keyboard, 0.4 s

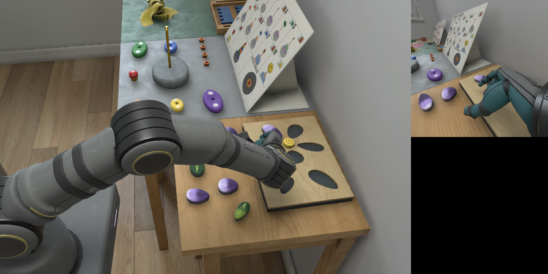R 120 711 639, -47 70 53, 74 -1 67, 36, tips 12 6 105, 12 73 106, 5 37 62. Base. Camera 778, 0 73 68, 100 0 0

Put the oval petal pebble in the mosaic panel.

> a57 f4 s72 i1 q7 j1 x1
